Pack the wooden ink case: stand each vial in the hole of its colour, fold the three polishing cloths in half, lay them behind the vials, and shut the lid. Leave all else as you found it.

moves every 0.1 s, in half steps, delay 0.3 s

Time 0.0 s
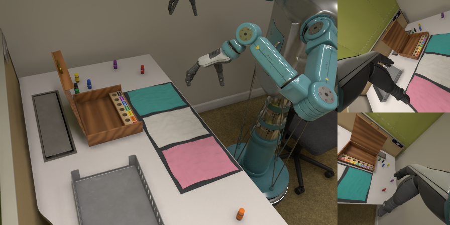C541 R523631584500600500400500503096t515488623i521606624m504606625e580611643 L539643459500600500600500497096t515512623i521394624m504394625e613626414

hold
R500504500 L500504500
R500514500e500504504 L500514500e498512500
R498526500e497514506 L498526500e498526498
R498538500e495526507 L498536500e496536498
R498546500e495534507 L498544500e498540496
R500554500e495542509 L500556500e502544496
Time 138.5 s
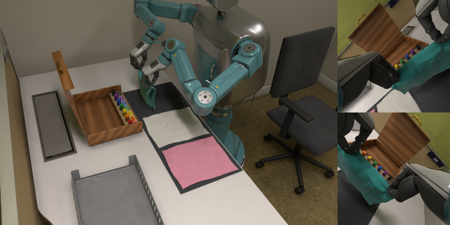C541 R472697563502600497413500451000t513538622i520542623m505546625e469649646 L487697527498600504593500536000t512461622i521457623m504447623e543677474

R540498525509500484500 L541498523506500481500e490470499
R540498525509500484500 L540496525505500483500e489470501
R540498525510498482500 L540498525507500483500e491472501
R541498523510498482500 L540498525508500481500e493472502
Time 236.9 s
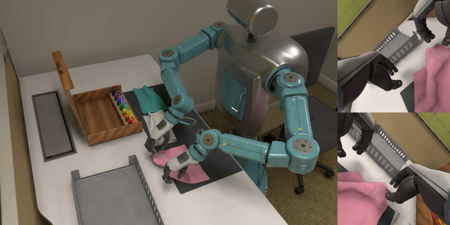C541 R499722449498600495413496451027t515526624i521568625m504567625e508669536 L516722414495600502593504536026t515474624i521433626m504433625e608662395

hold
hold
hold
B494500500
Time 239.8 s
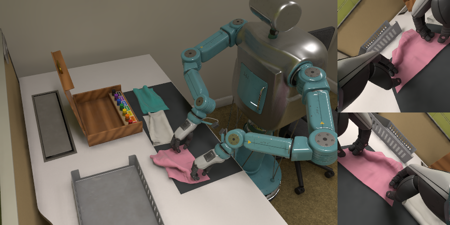C541 R525733461501600496413499451018t515530624i521563625m504564625e535674547 L543733427498600503593501536017t515469624i521437625m504436625e633666407

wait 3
R500502500 L500502500
R500504500 L500504500
R500504500 L499506502
R500504500
R500504500 L500504500
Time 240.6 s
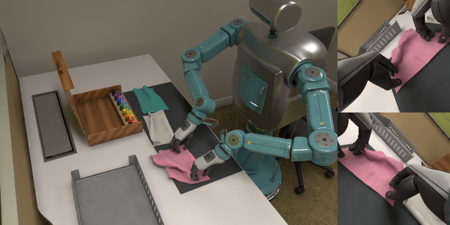C541 R525734461501600496413499451019t515530625i521563625m504564625e535674547 L543734427498600503593501536019t515470624i521437625m504436625e633667407

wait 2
R502504501 L502504501
R508504502 L507504504
R515504507 L515504507
R519502508t500498500 L520504510
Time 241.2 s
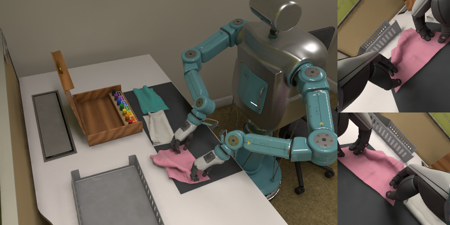C541 R525734461501600496413499451019t515530625i521563625m504564625e535675547 L543734427498600503593501536019t515471624i521437625m504436625e633667407

R520504508t500496500 L520506510
R520504508 L520506508
R520504510503500499500t500495500 L522506509m501503499
R520504510t500496501m500498500 L522506509
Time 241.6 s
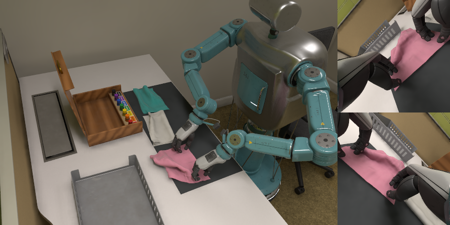C541 R527734462501600496413499451016t515533624i521563625m504564625e535675548 L545734428497600502593502536020t515470624i521437625m504434626e634667407

R520504510t500498501m500499500 L522506509m501504499
R522504511t500505499i500497499m500498499 L520506508501498498500
R522504509t501511497i500494498m500496498 L520506508m500504499
R520504508t501511497i500493498m500495498 L520504508
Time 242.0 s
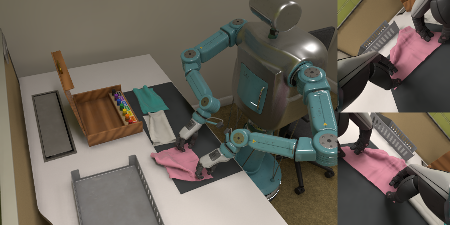C541 R531734464501600496413499451021t515529624i521563625m504566625e534675549 L549734430497600502593502536019t515470624i521437625m505434625e637667407

R518502510 L522506509t500503501
R518502510i500498500 L522506509m499501500
R519502508t500499500m500499500 L522506511t499504501
R519502508t499497502i500501501m500500501 L520506510t499505501
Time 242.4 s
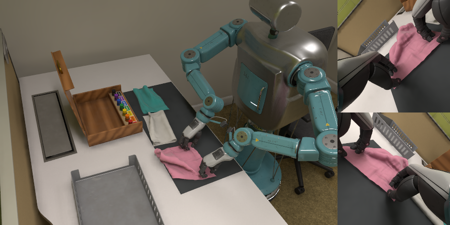C541 R535735466501600497413499451009t516537622i521558624m504564624e534676549 L552734432497600502593502536016t515468624i521437625m505437625e640667407

R517502507t499495502i500502501 L519506508t499506501
R511504505 L515506505m500501500
Lt500506501
Rt500498501
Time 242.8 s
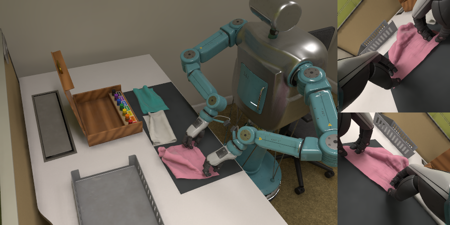C541 R539735468501600497413499451006t516539622i521557624m504563624e534676550 L556734433497600502593502536016t515468624i521436625m504437625e642667406

Rt500498501i500501501 Lm500500501
hold
Rt500499500i500501500 Lt500505501
hold
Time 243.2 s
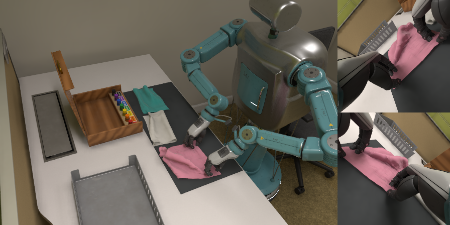C541 R540735468501600496413499451011t515535623i521558625m504564625e534676550 L557734434497600502593502536018t515470624i521436625m504437625e643667406

Lt500504501
Lt500503501
hold
R502504501 Lt500503501m501499500
R502498501t500499500 L503502499
R500490500 L503496499503500497500t500503501
R497486497m500498500 L498490499
R491484495t500497501i500504501m500501501 L494486498t500501500
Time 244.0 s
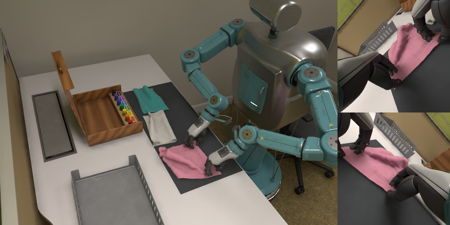C541 R540734468501600497413499451014t515533624i521560625m504564625e534676550 L557734434497600502593502536019t515471625i521436625m504436626e643667406

R487490494 L491490495t500498499m499500500
R485496493i500503500m500502500 L489494495t500497499
R485498493500502500500 L489496496
R483498493 L487496496
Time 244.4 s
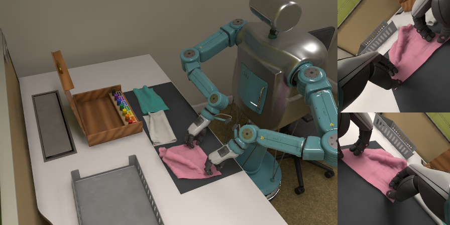C541 R540732468501600497413499451014t515532624i521561625m504562625e534675550 L557733434499600504593500536022t515474625i521436625m505436626e643666406

R483500493 L487498494
R483500493 L487500494
R486500491 L487500494
R485498493 L489500495
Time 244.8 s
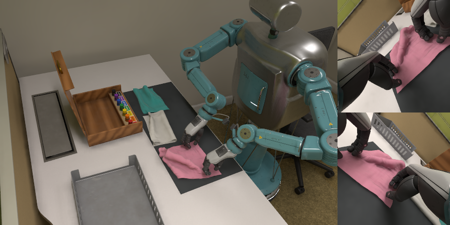C541 R536731466501600497412500452019t515530625i521563625m504564625e534674549 L555732433499600504593500536020t515471625i521436625m504436626e642666406

R491500495 L492500498
R496500499
hold
hold
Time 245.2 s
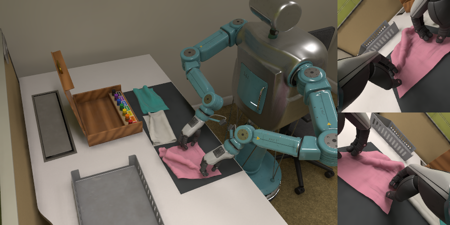C541 R533731465501600497412500452019t515530625i521564625m504564625e534673549 L552731431499600504593500536020t515471625i521436625m504436626e640666406

R500502500t500495499i500505500m500505500 L501502498t500505500i500494500m500495500
R500504500t500489499i500511500m500510500 L501504498t500511500i500489500m500489500
R500506500t500485500i500515500m500515500 Lt500515500i500484500m500485500
Rt500487500i500513500m500512500 L500504500t500512500i500488500m500488500
R500504500 L500504500
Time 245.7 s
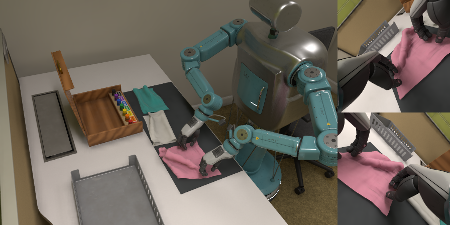C541 R533731465501600497412499452021t515529625i521565625m504565625e534673549 L552731431499600504593500536022t515472625i521435625m504435626e639666406

R499504497 L500506500
R499506497
R500504500500498500500 L498504499499500502500
R500504500 L498504499
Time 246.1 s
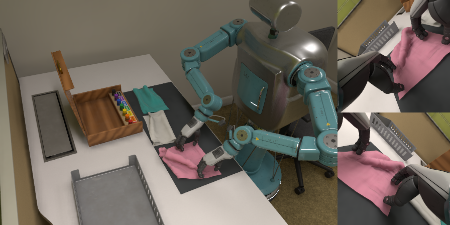C541 R533732465501600497412499452052t515513624i521581625m504581625e534674549 L552732431499600504593500536052t515487625i521419625m504419626e639667406

R500504500 L500504500
hold
hold
hold
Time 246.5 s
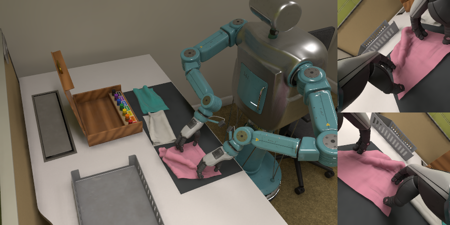C541 R532733464501600497413499451053t515513624i521581625m504581625e534674549 L552733431498600503593501536053t515487625i521419625m504419626e639667407

R503500503498500499500 L499500502498500499500
R506500506 L501502504
R508502507 L500502506
R506502506 L502500507
R505500504 L501500504
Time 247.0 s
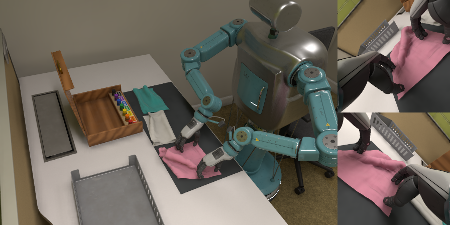C541 R533733465501600496413499451053t515513624i521581625m504581625e534674549 L552733431498600503593501536053t515487625i521419625m504419626e639667407

R501500503
hold
hold
hold
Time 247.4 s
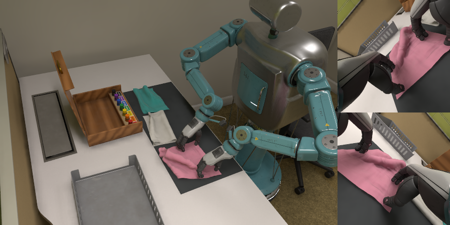C541 R534734466501600496413499451053t515513624i521581625m504581625e533675550 L552734432498600503593501536053t515487625i521419625m504419626e639668407

R500502500 L500502500
R500506500 L500506500
R500508500 L500508500
R501506498 L500508500
R501508498 L500510500
Rt501500500m500501500
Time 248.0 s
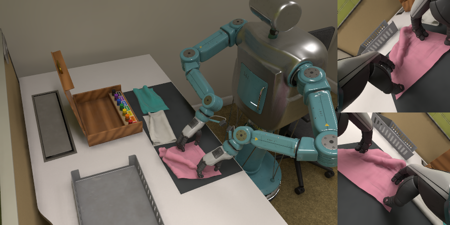C541 R534734466501600496413499451054t515513624i521581625m504581625e534675550 L552734432498600503593501536053t515487625i521419625m504419626e639668407

Lm501499500
Rm501501501 Lt501500500
hold
Rt502500501
Rm501502501 Lm500498500
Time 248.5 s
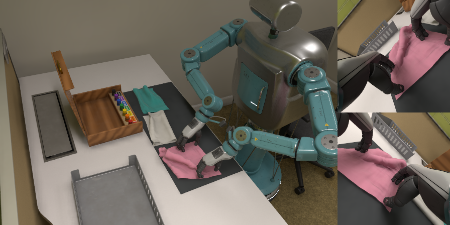C541 R534734466501600496413499451054t514512624i521581625m504581625e534675550 L552734432498600502593501536054t515488624i521419625m504419625e639668407

Lt501500500
Rt501503500i500497500m500498500 L500508500t501497500i500503500m500502500
R502506501t501505500i500495500m500495500 Lt501495500i500505500m500504500
Ri500495500 Li500505500
Ri500495500 Lt501499500i500505500m500505500
Rt500505500i500495500m500495500 Li500505500
Ri500495500m500495500 Li500505500m500505500
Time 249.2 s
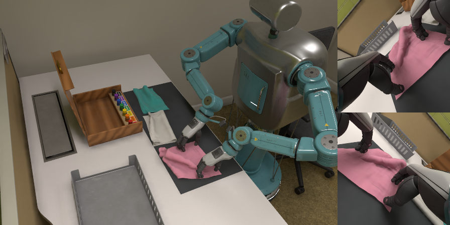C541 R534734466501600496413499451051t515513625i521578625m504580625e534675550 L552734432498600503593501536052t515488624i521422625m504420625e638668407

Ri500495500m500495500 Li500505500
Rt501506500i500496500m500494500 L502508501i500505500m500505500
Ri500496500 Li500505500m500505500
R500506500t501506499i500496500m500499499 Lt501499500i500505500m500505500
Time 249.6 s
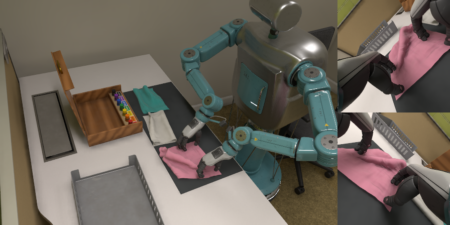C541 R534734466501600496413499451045t514514625i521572625m504577626e534675550 L552734432498600503593501536047t514489624i521428625m504424625e638668407

Rt501506499i500496500 Li500505500m500505500
Rt500507500i500495500 Li500506500m500505500
R498506499t500501500i500495500 Li500506500m500505500
Ri500495500m500501500 Li500507500m500505500
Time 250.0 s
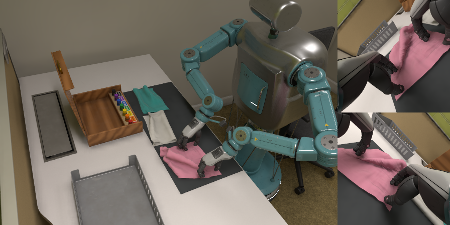C541 R534734466501600496413499451039t515517624i521566625m504575625e534675550 L551734432498600502593501536042t514489624i521434626m504428625e639668407

Ri500495500 L502510501i500508499m500505500
Ri500495500 Li500503499m500506500
Ri500495500 Lm500506500
Ri500495500 Lt500496500i500503499m500501499
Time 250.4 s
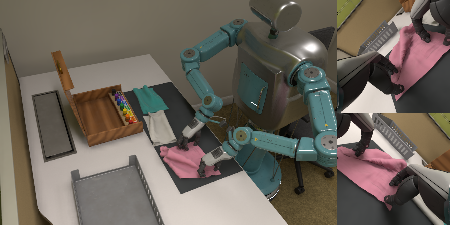C541 R534734466502600496413500451036t514516625i521561625m504575625e534675550 L551734432497600502593502536039t515488624i521438627m504432626e639668407

Ri500495500 Lt501490499i500506498m500503498
R500508500i500494500 Lt501485499i499510497m500505498
Ri500493499 Lt502481498i499510497m500507499
R500508500t501503500 L501508498i500508498m500505499
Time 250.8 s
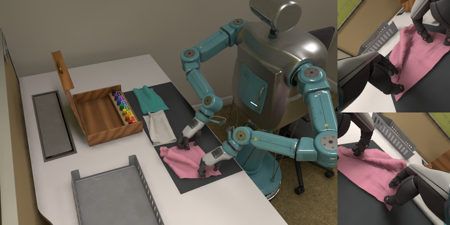C541 R534734466502600496413500451034t514516624i521555626m504575625e534675550 L551734432497600502593502536035t515488624i521442625m504433626e639668407

Rt501509499i500495498m500498500 Lt502483497i500506499m500505499
Rt502515498i499493497m500496500 L497506497t501485497i500505499m500505499
R498506499t502520496i499492496m500494499 Lt501488497i499505499m500505499
Rm500494499 L499506497t500491499i499505499m500504500
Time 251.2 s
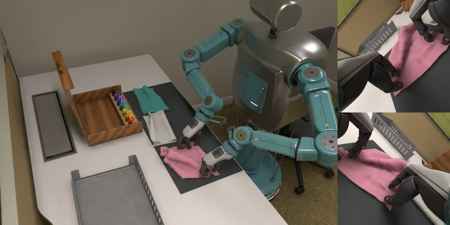C541 R534734466502600496413499451030t514517624i521548625m504576625e534675550 L552735433499600503593500536016t515477624i521453622m504440624e639668407

Rt501510498i500495498m500494499 Lt500492499i499506499m500504500
R502506501m500495500 L503508499t501491498i500507498m500504500
Rt501507499m500495500 Lt501489497i500508496m500505499
R502508501t501509498i498495497m500494499 Lt501488497
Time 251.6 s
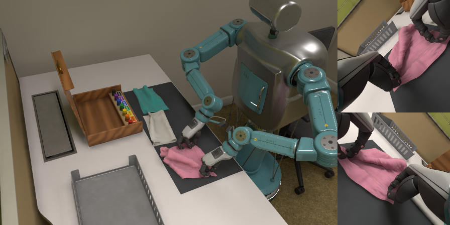C541 R534735466501600496413499451010t516532622i520542622m504572624e534675550 L551735433498600503593501536004t516469623i520455623m504445623e638668407

Lt501487497m500503500
Rt501509497i499494497m500494499 L503508497t501486497m500502500
Rt501509498m500495500 Lm500502500
L503510497t501486496m500502500
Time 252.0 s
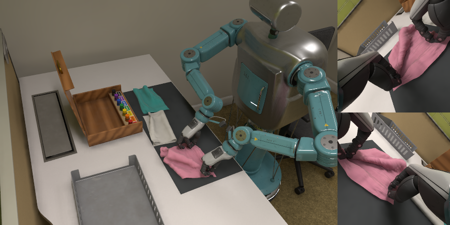C541 R534735466501600496413498451008t515533622i520543623m504569624e534675550 L551734433498600503593501536001t516470623i520457623m504450623e638668407

Lt501486496m500502500
Rm500498500
Rt502509497m500498500 Lt501485496m500502499
hold
Rm500498500
L503508497
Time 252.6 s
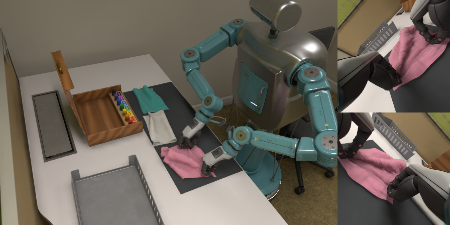C541 R534735466501600496413499451003t515535622i521543623m504564624e534675550 L552734433498600503593501536000t516469624i521456623m504453623e639668407

hold
hold
L503510499
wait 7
R500498500 L501502496
R500490500 L501494496
R498484499 L501486496
R498480499m500499500 L501482498m501502500
R498480499 L498480499
R498480499 L498480499t503488497
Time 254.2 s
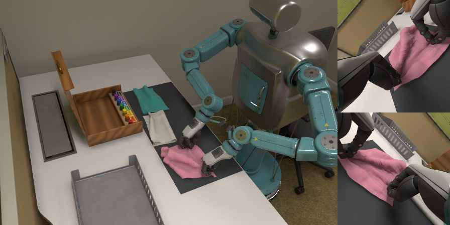C541 R534734466501600496413499451002t514536622i521543623m504562624e533674550 L552733432498600503593501536000t515468624i520458623m504453623e639668407

R498484499t501501502i500503501m500498501 L498484499
R501492498i500507502
Rt501502502m500497501 L501498498t504487496i500500499m500500499
Rt501505501m500496501
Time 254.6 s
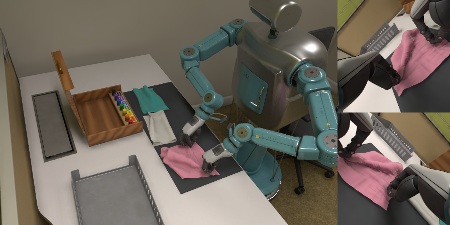C541 R534730466501600496413499451002t514536622i521543623m504562624e533672550 L551730432498600503593501536000t512466623i520460622m505455623e639667406

Rt500505500m500496500 L500500500
R500500500t500503500i500503501m500498500 L500500500t503495498i500501499m499500500
Rt500493500i500509500m500505500 Lt503502501i500497502m499498502
Rt500486499i500510499m500511500 Lt502503500m500498501
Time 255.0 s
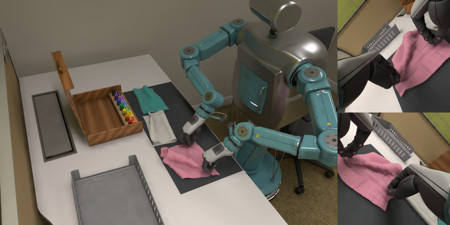C541 R534729465501600496413499451001t515538625i522550625m504558625e533672549 L551728432498600503593501536000t513462623i521455623m505453623e639666406

R500500500502498501500t500482499i499516500m500514500
Rt500481500i500520501m500517500 Lt501498499i500502498m500501499
Rt500483500i500520500m500516500 Lt502491498i499507497m500503499
R500502500500498500500t500489500 Lt502488497i499507497m500504499
